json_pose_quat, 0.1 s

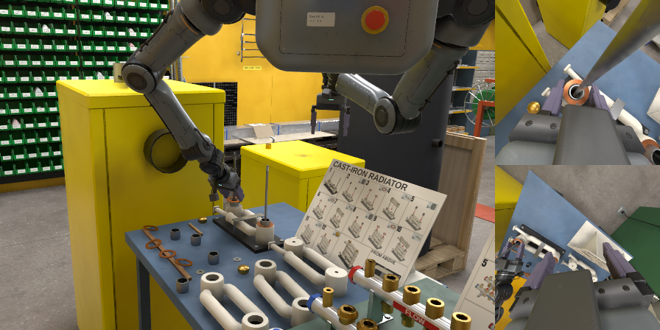R 535 7 347, 0 0 -100, 0 -100 0, 94. L 491 319 109, 64 -21 -74, -31 -95 0, 49. Base. Camera -940 15 608, 95 17 -26, 18 -98 3
{"right": {"position": [0.535, 0.007, 0.347], "rotation": [0.000, -1.000, 0.000, 0.000], "gripper": 0.094}, "left": {"position": [0.491, 0.319, 0.109], "rotation": [0.056, 0.920, -0.149, 0.357], "gripper": 0.049}, "base": [0.000, 0.000, 0.000]}

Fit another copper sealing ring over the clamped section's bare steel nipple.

{"right": {"position": [0.535, 0.006, 0.348]}, "left": {"position": [0.491, 0.318, 0.100], "rotation": [0.056, 0.920, -0.150, 0.357], "gripper": 0.046}}
